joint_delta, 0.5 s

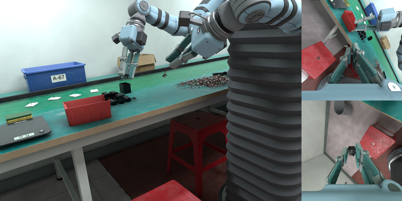R joints 43 5 70 20 -85 -116, 598 -188 951, 47 26 -84, -76 -38 -53, 20. L joints 46 -2 55 56 -88 158, 538 -1 988, 13 -85 -52, -54 -50 68, 3. Torso joints 404. Camera 920 484 1068, -50 -82 -29, -84 54 -8

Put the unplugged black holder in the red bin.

R568551461423463307480 L500500500500500500497
